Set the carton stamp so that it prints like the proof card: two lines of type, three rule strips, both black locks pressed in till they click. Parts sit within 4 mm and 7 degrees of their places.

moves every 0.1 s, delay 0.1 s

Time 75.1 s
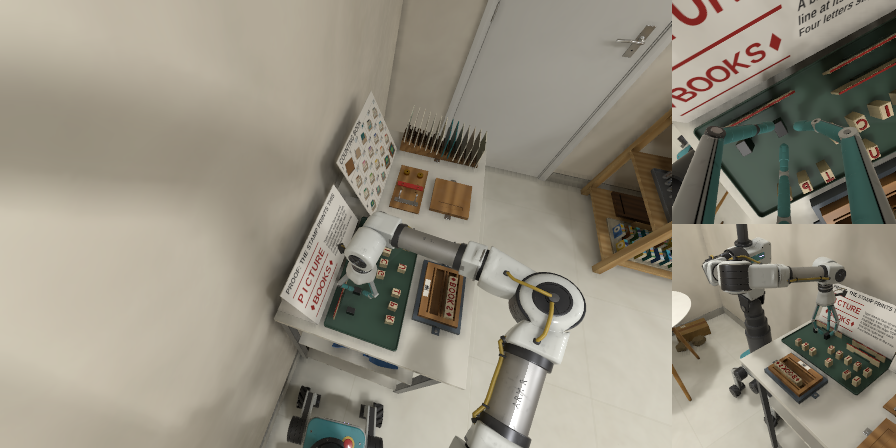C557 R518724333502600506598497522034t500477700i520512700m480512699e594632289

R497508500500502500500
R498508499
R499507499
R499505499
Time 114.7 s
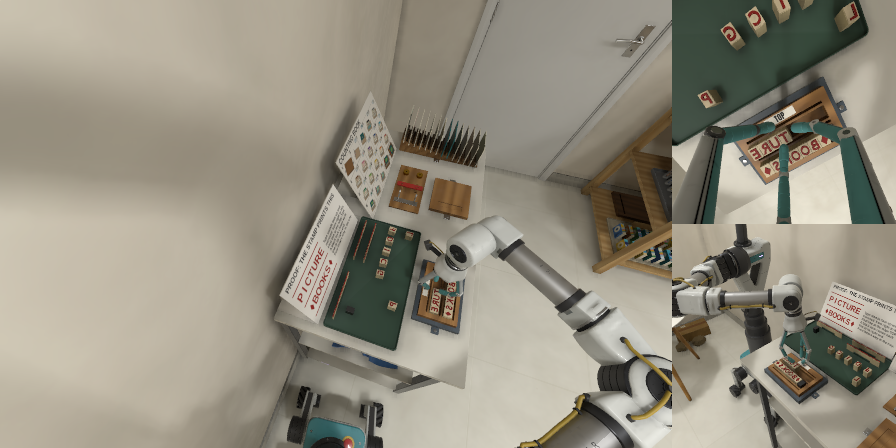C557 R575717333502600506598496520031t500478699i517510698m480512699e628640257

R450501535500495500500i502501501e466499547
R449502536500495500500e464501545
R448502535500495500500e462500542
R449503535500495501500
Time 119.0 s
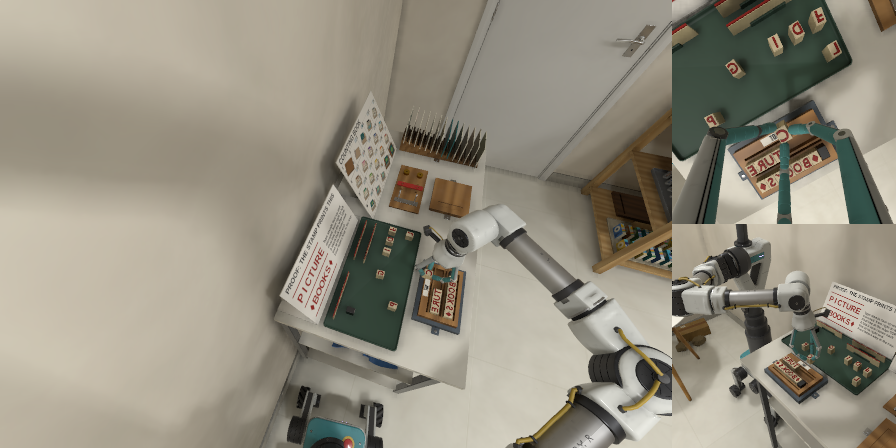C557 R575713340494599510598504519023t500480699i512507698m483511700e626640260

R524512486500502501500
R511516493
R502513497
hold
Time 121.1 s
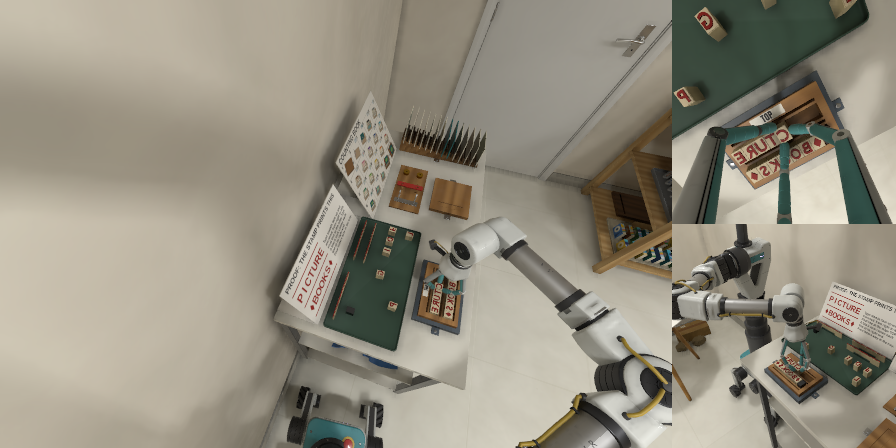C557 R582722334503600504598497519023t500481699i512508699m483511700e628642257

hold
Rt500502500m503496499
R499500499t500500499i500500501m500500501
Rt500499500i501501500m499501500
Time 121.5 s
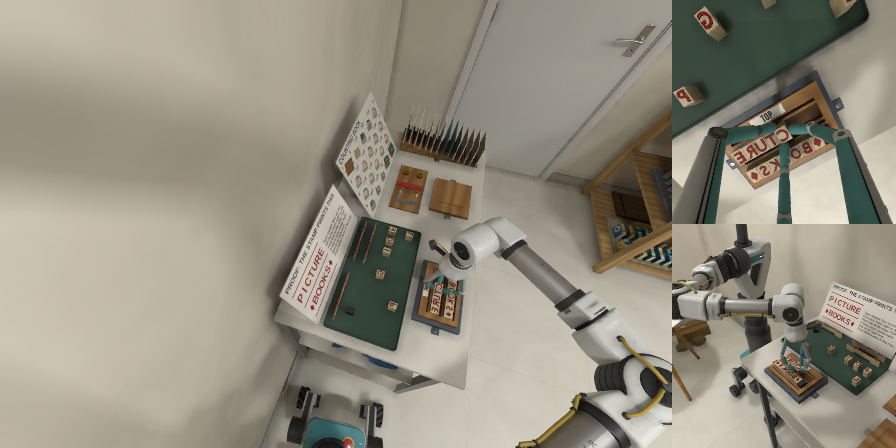C557 R582722334503600503598497519023t500480700i512507699m483511700e628642257

R498500499t500498500i502501500m499501500
R498499499t500498500i502502500m498501499
R499496499t500497500i503502500m497501500
R499488500m496502500
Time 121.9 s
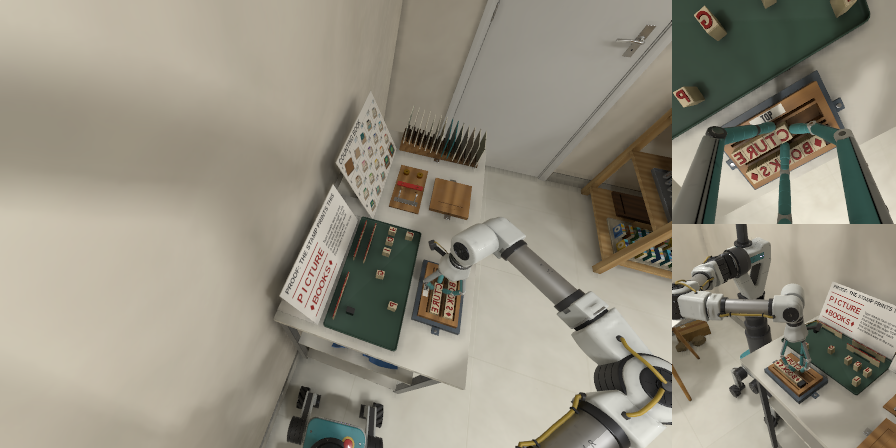C557 R582723334503600503598497519027t500478700i514509699m482512700e628642257

R496480502t500499500m496502500
R487480510t500501500i504502500m499500500
R475485520500501500500m501499500
R464493532m501498500
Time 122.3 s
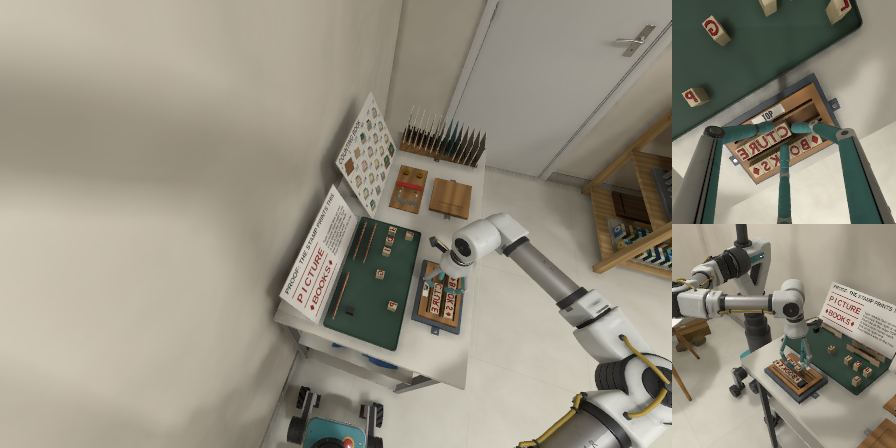C557 R581718335503600504598497519033t500476700i517510699m478514700e627641258

R457499539501502500500i502500500e468496543
R453502542e463497545
R452503542502502500500
R452502543
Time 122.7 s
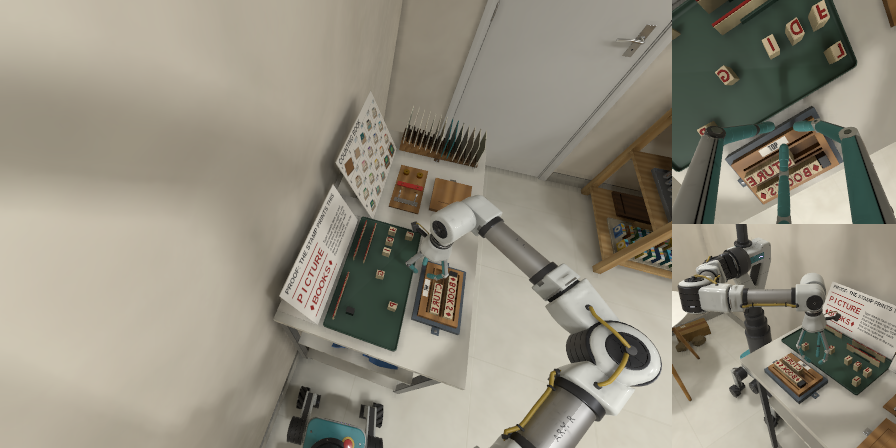C557 R567717347503600503598497517034t500477699i520512699m479512700e617638272

R453502543502502500500
R455503540
R460505535
R472509524502501500500
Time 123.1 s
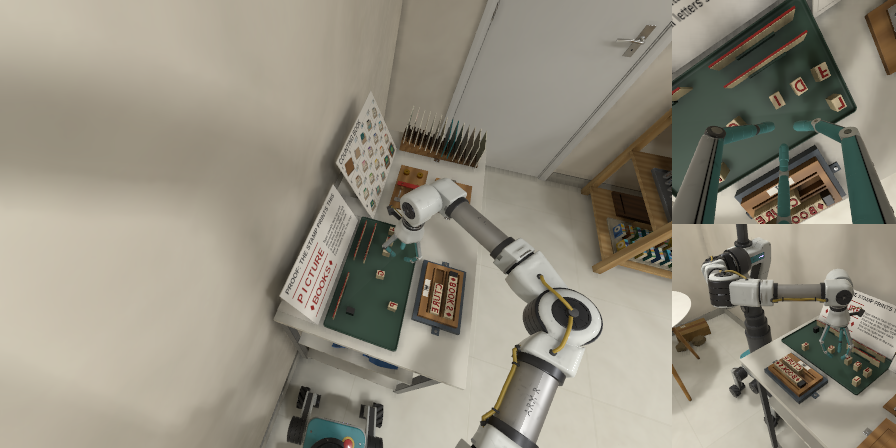C557 R552718362503600504599497515034t500477699i520511699m479512700e601639286

R484512513
R494510504
hold
hold
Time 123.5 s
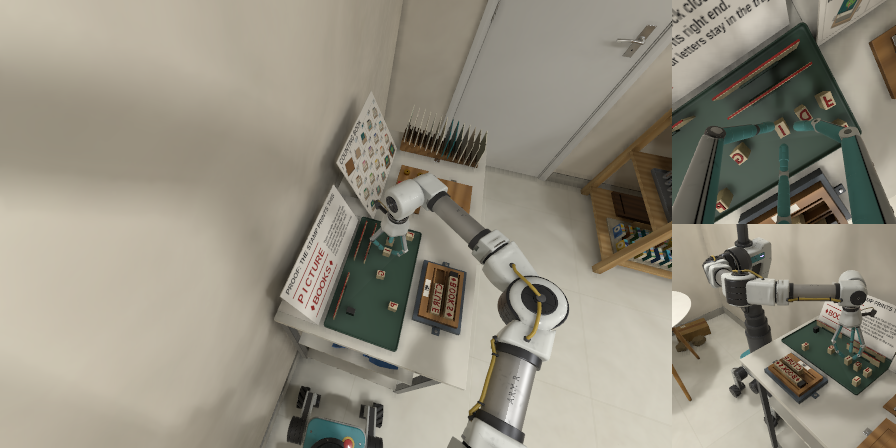C557 R545722368503600505599497514034t500477699i520511699m479512700e594642291

R499499499500500500500
hold
hold
R499504499
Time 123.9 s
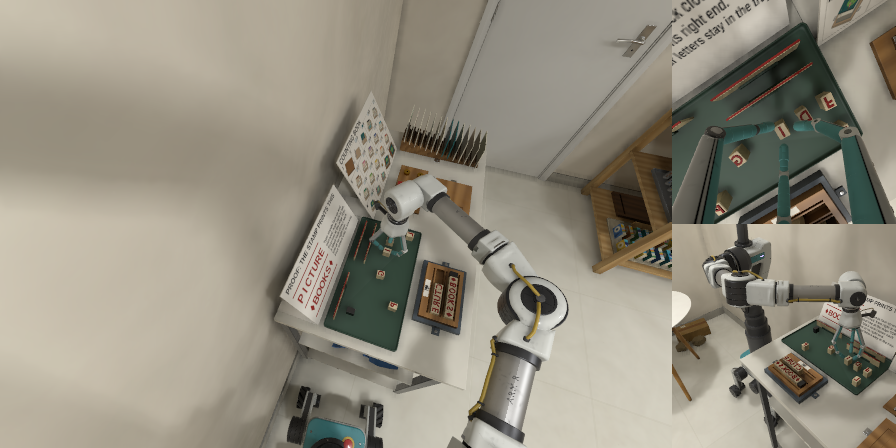C557 R545723369503600506599497514034t500477699i520511699m479512700e594642292

R499509499
R500512499
R500510499
R499505499
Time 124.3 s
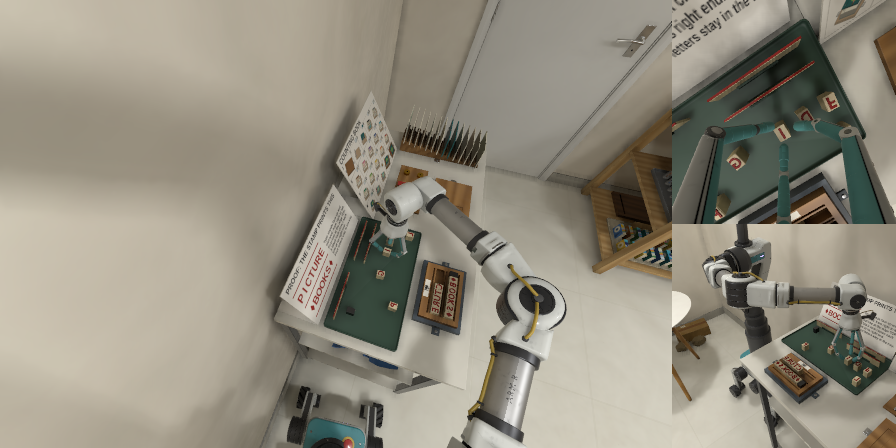C557 R545725369503600506599497514034t500477699i520511699m479512700e594644292

hold
hold
hold
hold
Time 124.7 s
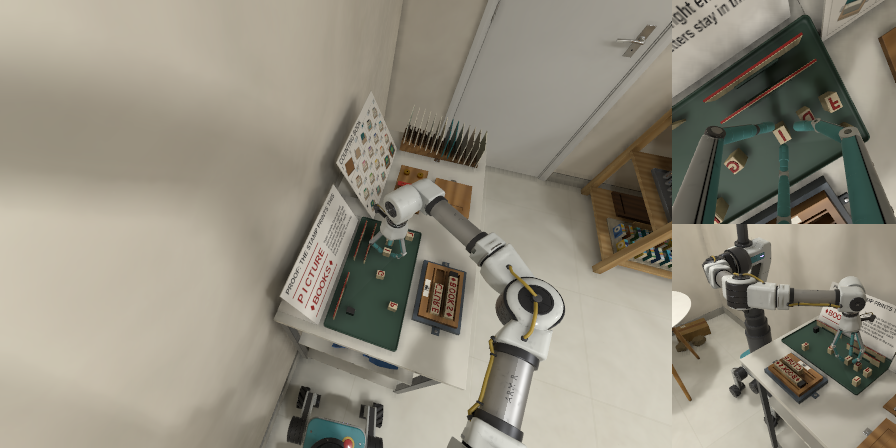C557 R545727368503600506599497514034t500477699i520511699m479512700e594644292

Rt500503500i498499501m504498500
Rt500509500i493496501m508495500
Rt500511500i490494500m510494500
Rt500503499i496498498m505496498
Rt500501498
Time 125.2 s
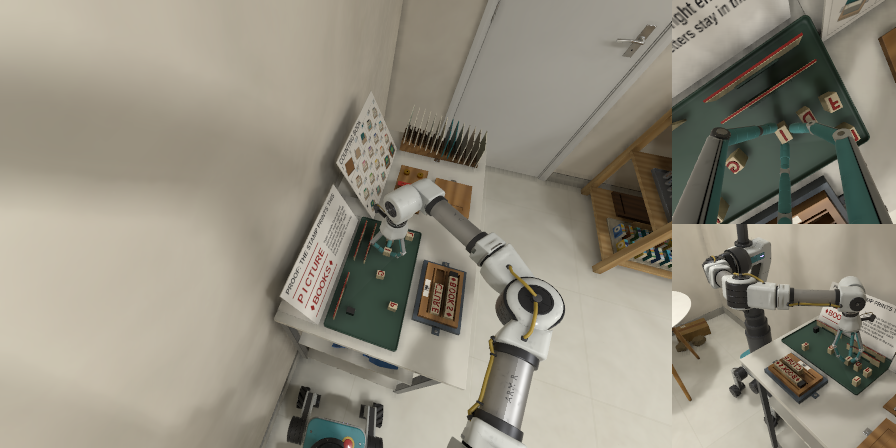C557 R545727369503600506599497514023t500482701i513507700m483512701e594644292

Ri502502499m503494497
R499497499i501501500
R499489499m502495498
R500478499
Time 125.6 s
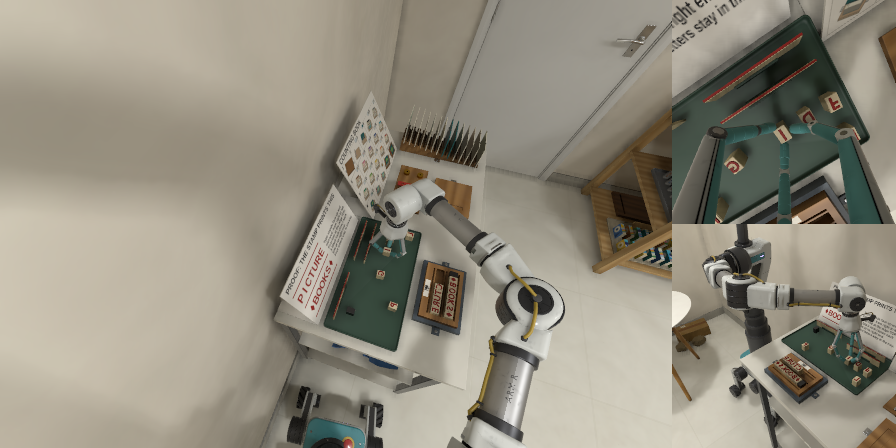C557 R545727368503600506599497514025t500480699i514508698m483511700e594644292

R501466497
R506461494500499501500
R517468485e520486483
R531480477501499502500e534491474
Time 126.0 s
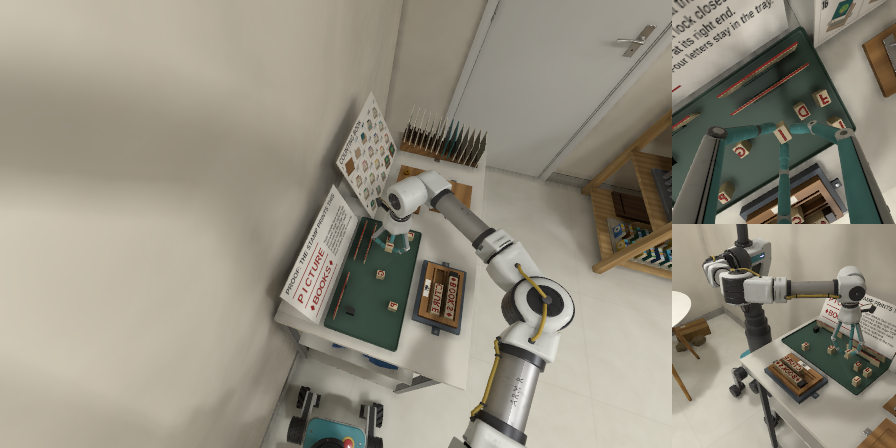C557 R546716367502600506599497515025t500480699i514508698m483511699e596640290

R542491469501499503500e544497466
R547496465501499503500
R549498463501499503500
R549499463501499503500
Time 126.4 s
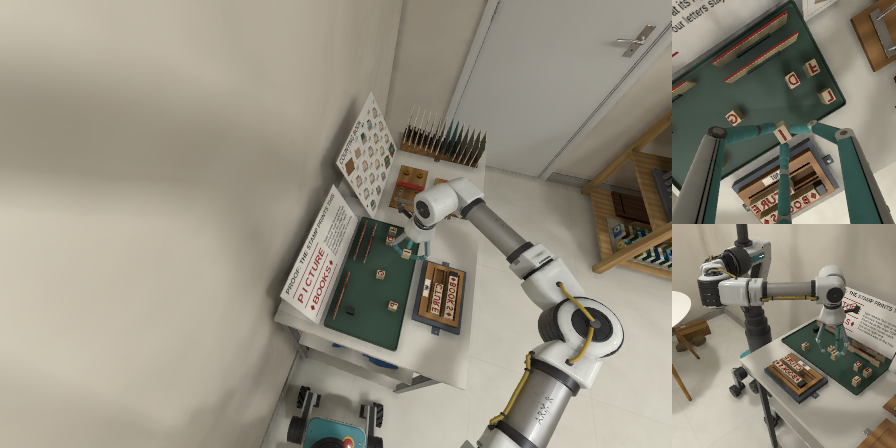C557 R560713358499600507599500516025t500480699i514508698m483511699e609638280

R549498463501499503500
R548500464501499503500
R543502468501499503500
R536506474
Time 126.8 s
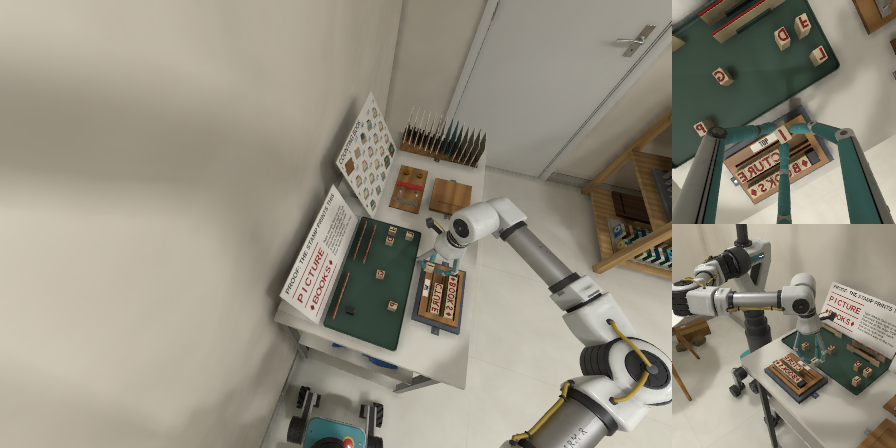C557 R577713346495599509598504517025t500480699i514508698m483511699e624641264

R522512483500500501500t500504499m502495499e514509478
R510516492e507507489
R501512497e502503497
hold
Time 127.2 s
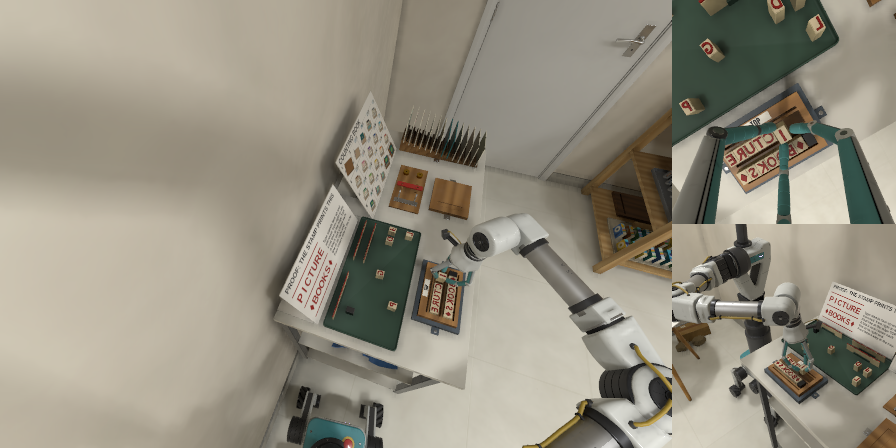C557 R584718340493599510598505518025t500480699i514508698m482510699e630644254

R498500499
hold
hold
R499500498500498501500
R498502496501497501500
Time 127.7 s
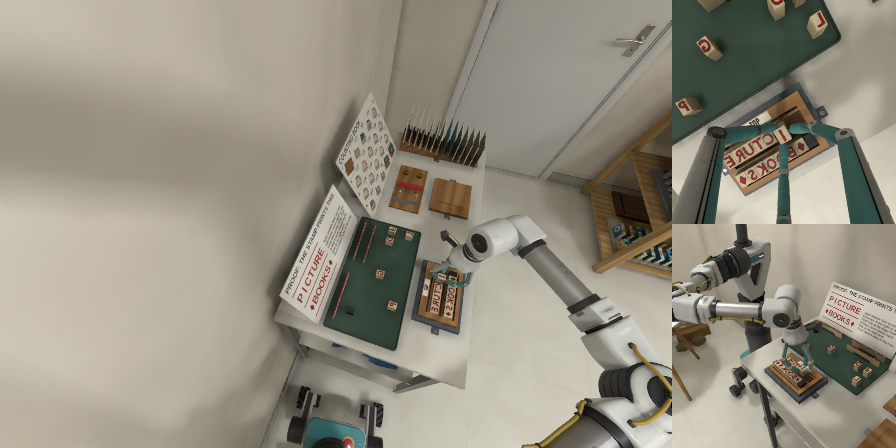C557 R584719340493599510598505518025t500480699i514508698m482510699e630644254

R498503496
R499504497
R499503499
R500503499499500498500
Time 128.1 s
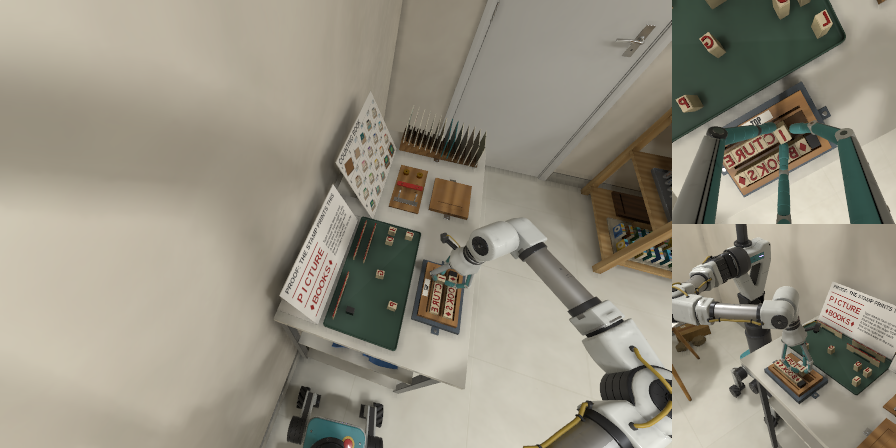C557 R584720340492599510598506520025t500480699i514508698m482510699e631645253

R498502499498500496500
R495502499498500494500
R494503498498500493500
R494504498498500493500
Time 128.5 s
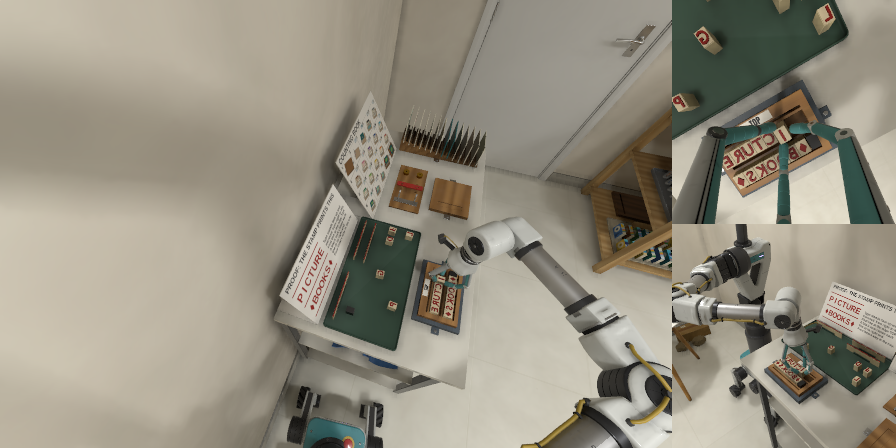C557 R584721340495600509598503520025t500480699i514508698m482510699e630644255

R496502498
hold
hold
hold
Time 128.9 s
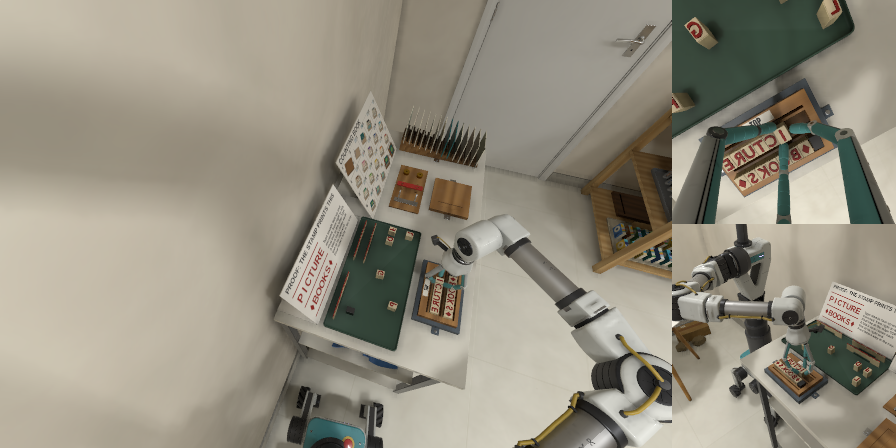C557 R584723339501600507598497520025t500480699i514508698m482510699e628643257

hold
R498499499t500503499m502497499
R498500499t500501500m501499500
Rt500499500m499500500
R499500499t500498500i501501500m499500500
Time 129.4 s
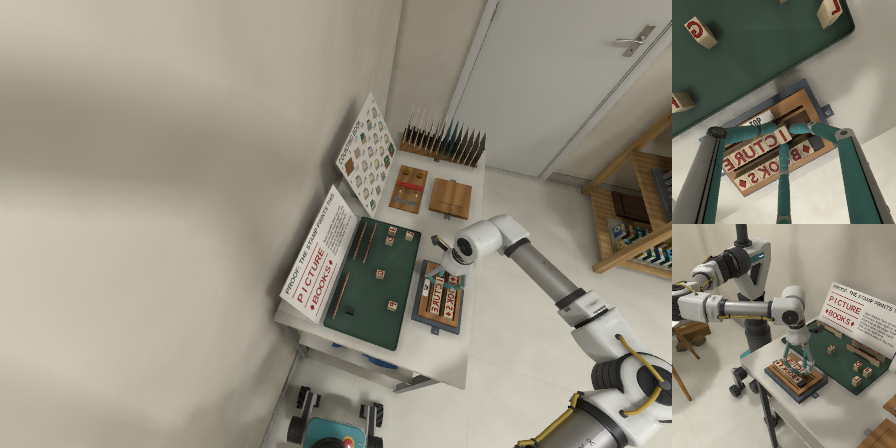C557 R584723339501600507598497520026t500480699i514508698m482511699e628643258

R499499499t500498500i502501500m498501500
R499495499
R498487499
R495480497m498500500
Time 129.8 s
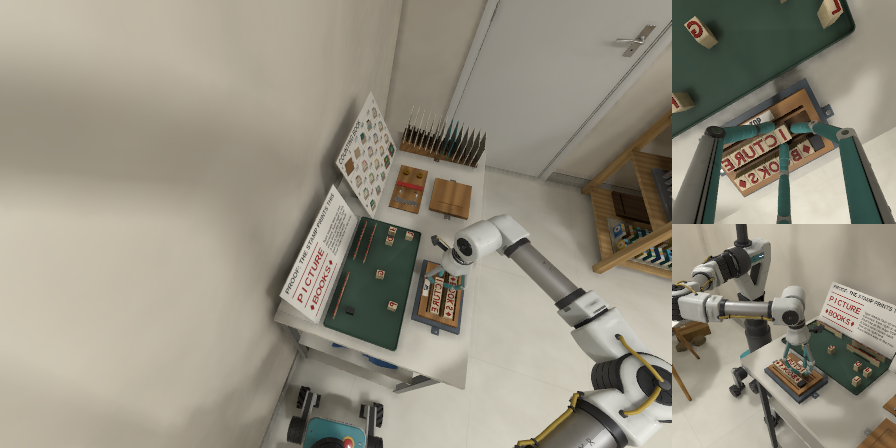C557 R583723339501600507598497520029t500477699i516509698m481511699e628643258

R483480492500501500500i502501500
R468486485500503500500i503502501
R453494478500505500500i503502501
R444500474499506500500t500499500e491494513
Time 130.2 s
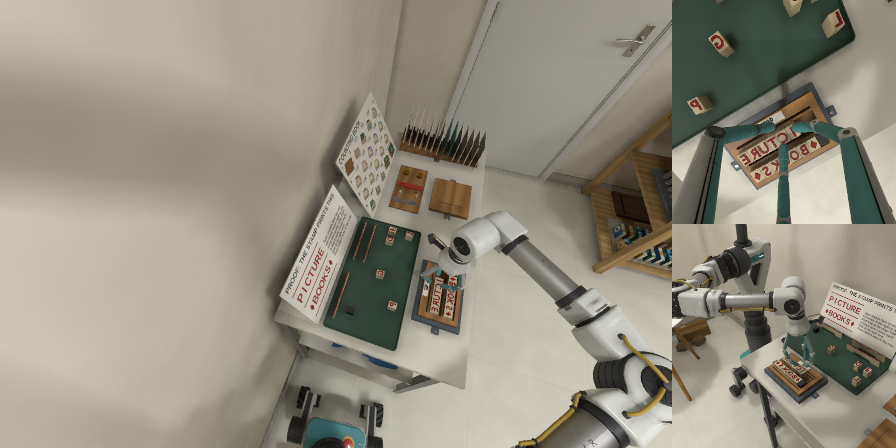C557 R577717336501600507598497518032t500478699i518511699m480511699e628641258

R439502472499506500500i501500500e487493518
R439504471499506500500i501500500e484492521
R441504472499506500500m500501500
R448506475499506500500
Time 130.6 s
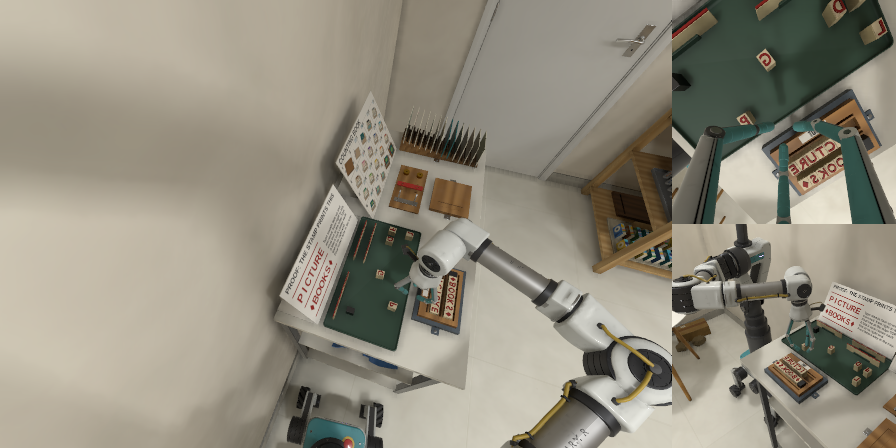C557 R557718326502600506599497511033t500477699i520511699m480511699e623638263

R462509483
R478513490500502500500
R491511495
hold
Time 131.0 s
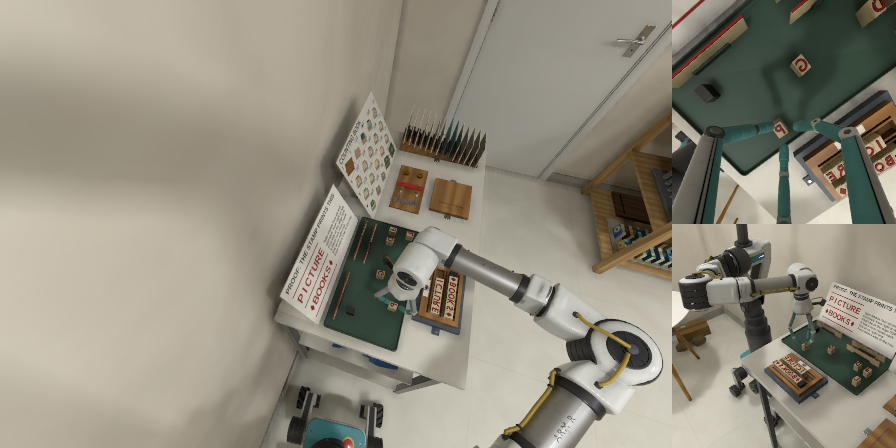C557 R545722320503600506600497507034t500477699i520511699m480512699e618637270

hold
hold
R499504499500497500500
R498509499500494500500
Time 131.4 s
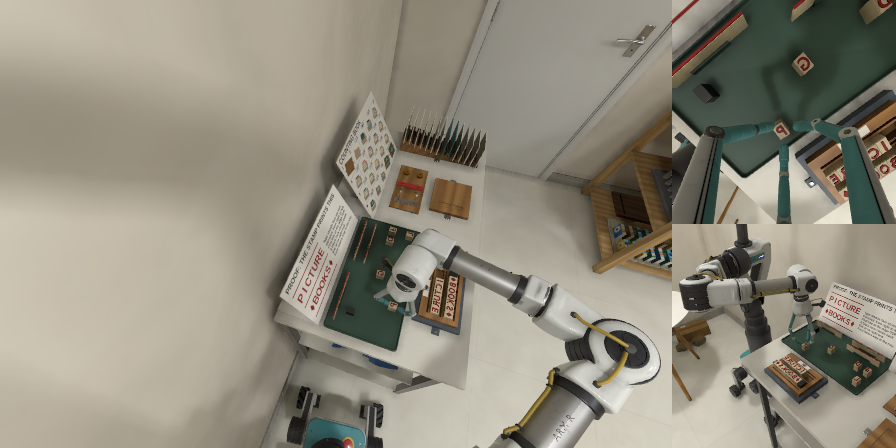C557 R545723320503600506600497507034t500477699i520511699m480512699e618638270

R498512499500494500500
R498510499
hold
hold
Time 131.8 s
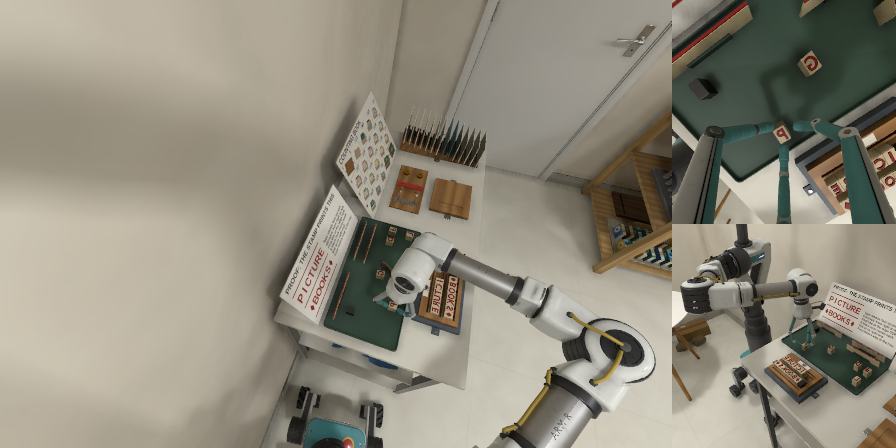C557 R545727320502600506599497512034t500477699i520511699m480512699e618640271

hold
R499499499t500502500i498499500m502499500
Rt500508500i493496500m506496500
Rt500512500i490495500m510494500
Rt500501499i499499499m502499499
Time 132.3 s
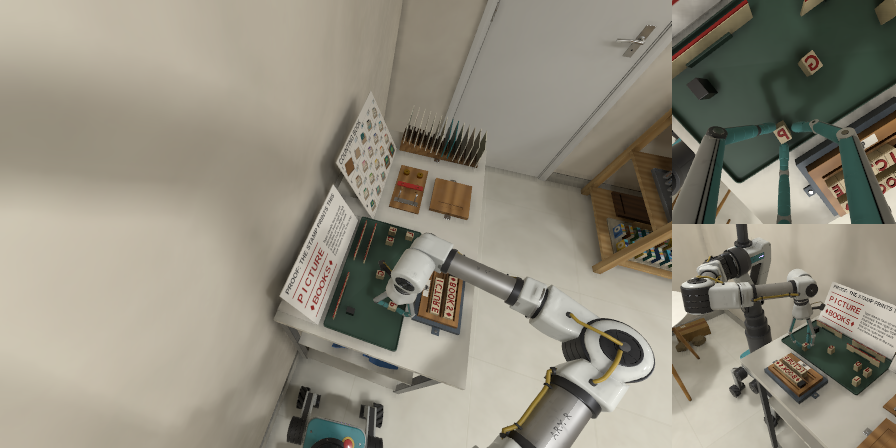C557 R545727320502600506599497512026t500480700i515509699m482511700e618640271

Rt500500499i500500499m503496498
Rt500500498m503495497
R499498500t500507498i496498499m506494498
R499490499t500507499
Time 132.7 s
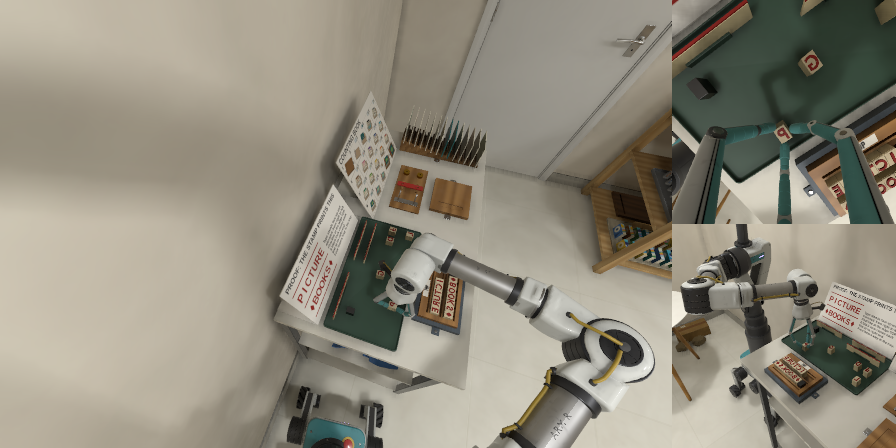C557 R545727320502600506599497512025t500479699i514508698m483511699e618640271

R499480500
R501468500
R505462503m505493499e504484490
R517467509500499501500
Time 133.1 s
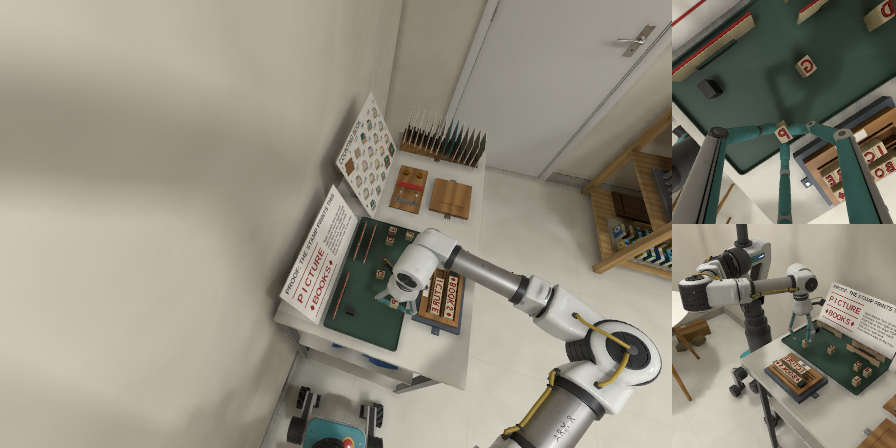C557 R545720320502600506599497512023t500481700i512507698m483511699e618638270

R530478517501498502500
R542490524501498503500
R549496528501499503500
R551498529502499503500
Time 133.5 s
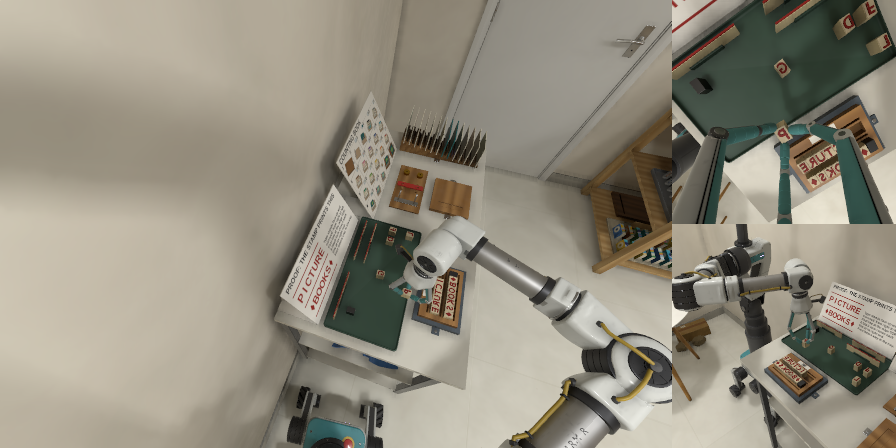C557 R556713327499600507599500514023t500481700i512507698m483511700e622636265

R552499529502498503500
R552499529502498502500
R551499529502498502500i499499500m505492497e508508489
R546502526502499502500e505508494
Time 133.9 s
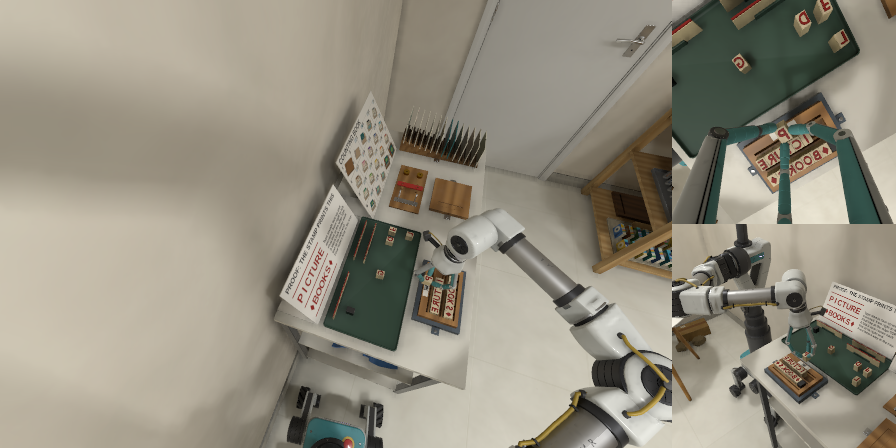C557 R574713337495600508599503516023t500481700i512507698m483511700e627641259

R538506522502499502500e504507495
R524512514
R511515507
R502512501
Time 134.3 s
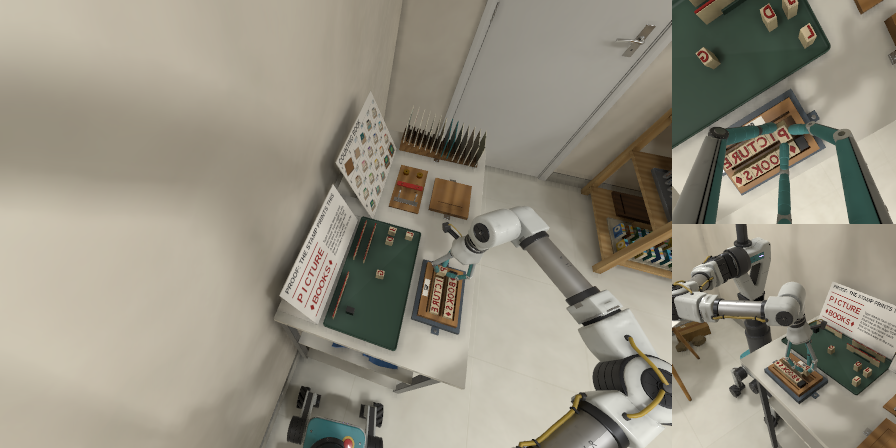C557 R586716345492599509598506517023t500481700i512507698m483511699e628643257

hold
hold
hold
R498500498499500501500
R498501496498499502500
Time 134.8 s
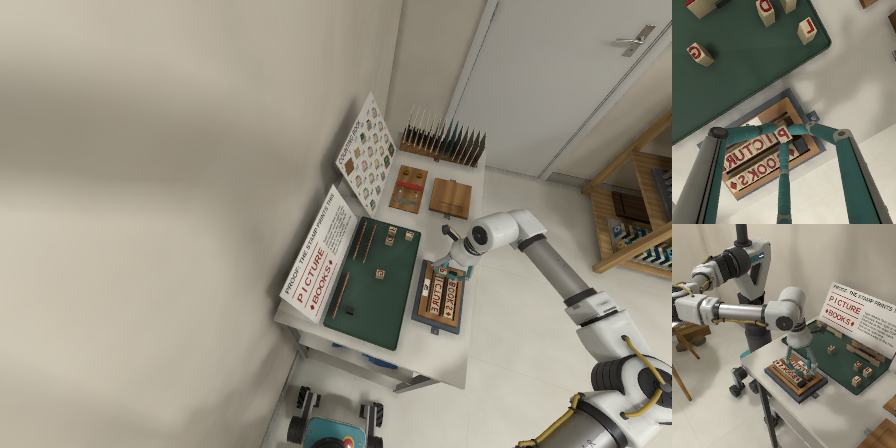C557 R586719345493599510598505517023t500481700i512507698m483511699e629644257

R498503496
R499504497
R499503498500500499500
R499502499499500498500
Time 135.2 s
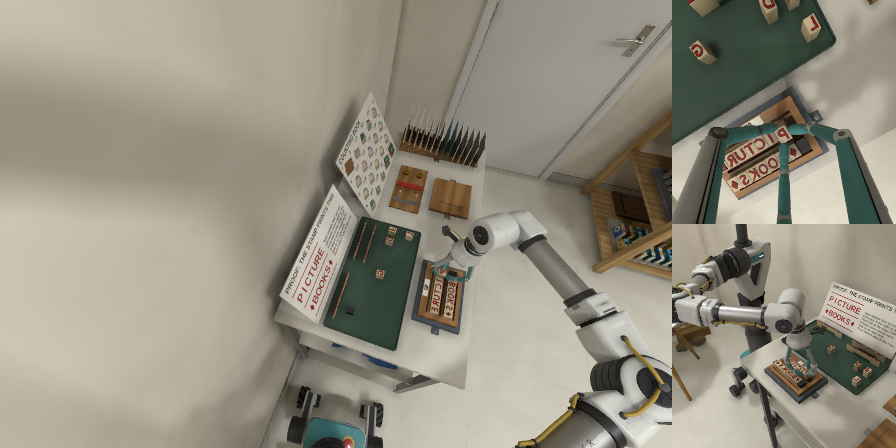C557 R586720344491599508598507518023t500481700i512507698m483511699e629645257

R497502499499500496500
R495503499498500494500
R494504498498500493500
R494503498498500493500
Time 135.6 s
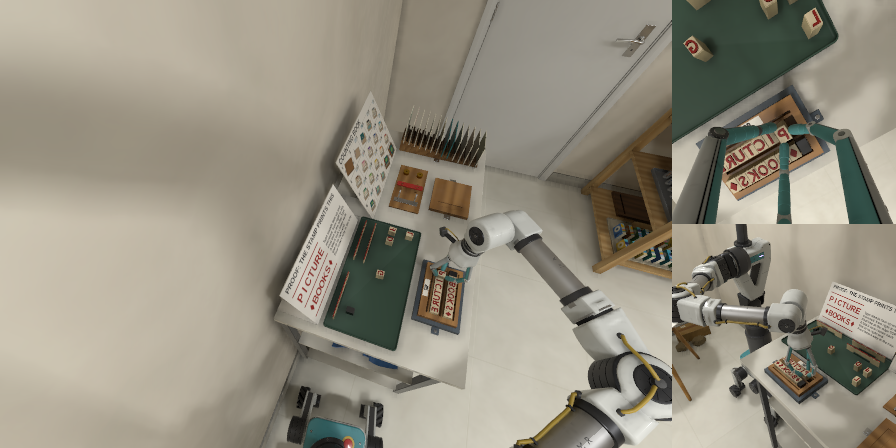C557 R586721344495600507598504518023t500481700i512507698m483511699e628645259

R496502498
hold
hold
hold
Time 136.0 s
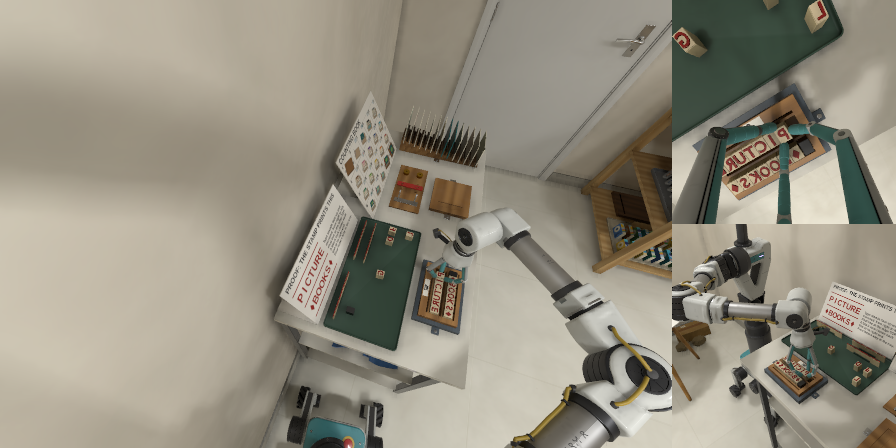C557 R585723344501600505598498518023t500481700i512507698m483511699e626644261

R499499499t500503499i500499500m503497499
R499500499t500499500i499500500m500500501
Ri501501500m499500500
Rt500498500i502501500m498500500
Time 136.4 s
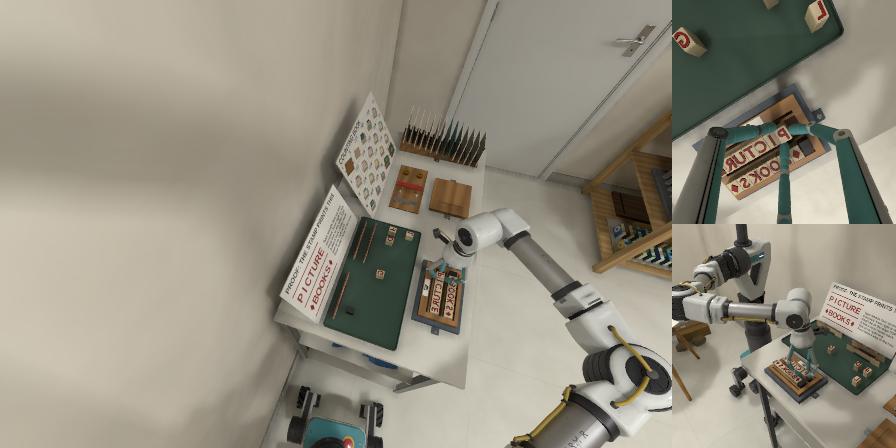C557 R585723344501600505598498518024t500480700i512508698m482511700e626644261

R499499499t500498500i503501500m497501500
R498496499t500497500i503502500
R498488499m496502500
R494480497t500499500i501501500m495502500
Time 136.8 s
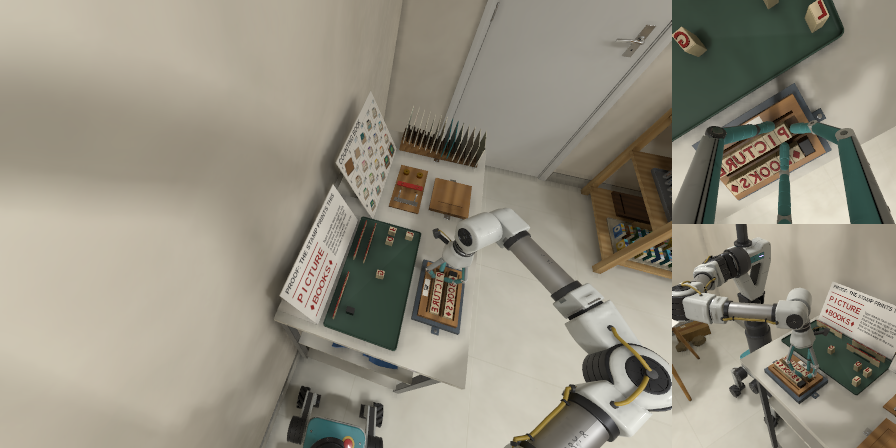C557 R585723343501600505598498518029t500476700i515509698m481512700e626644261

R481479493i503501500m499500500
R466485487t500501500i504501501m501499500
R450494483i503501501e492493510
R441499479i502501501e489493514
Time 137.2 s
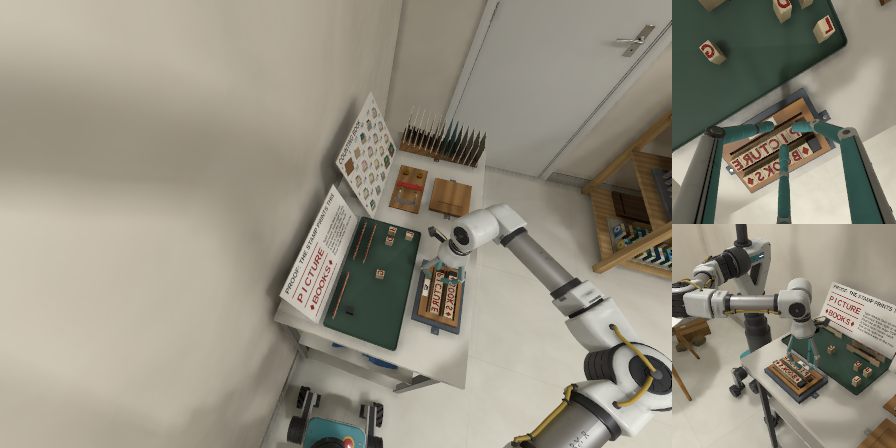C557 R578717341501600505598498518033t500476700i518511699m479512700e625642262

R436501477
R435502477
R435502477500499500500
R435503477
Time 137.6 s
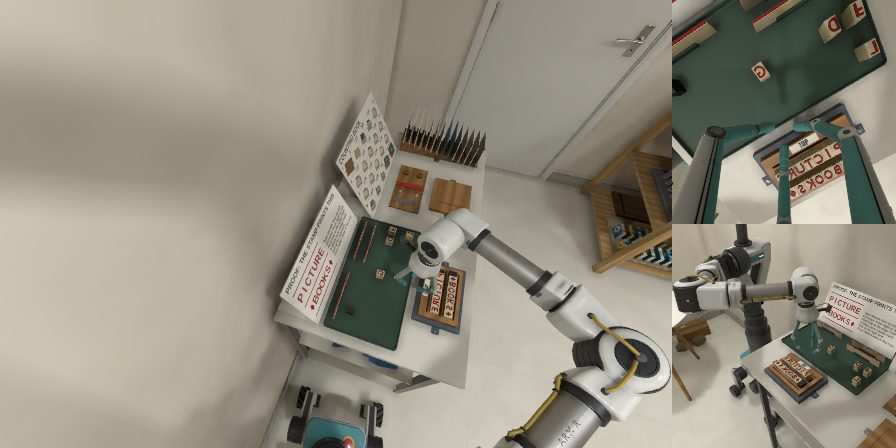C557 R557718334501600505598498518033t500477700i519511700m480512699e621639268

R435502476e474494527
R436502476500500500500e472492527
R436502477e467492529
R436503477
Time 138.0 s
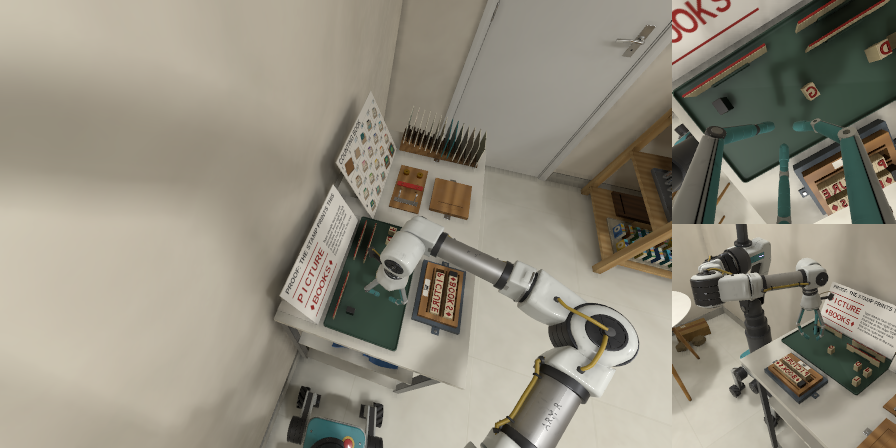C557 R535719325502600506598497519033t500477700i520511700m480512699e612636277

R439503478500499500500
R445505480
R461509485
R477513491
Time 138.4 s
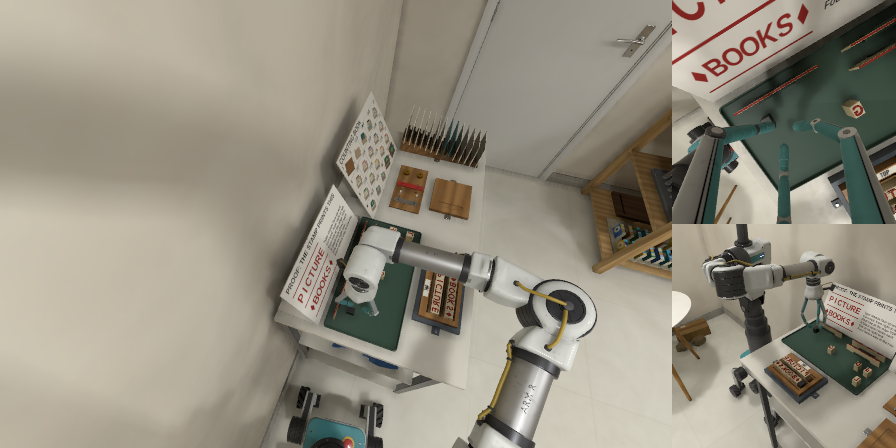C557 R515720318502600506598497519033t500477700i520511700m480512699e599634287

R491510496
hold
R499500499
hold
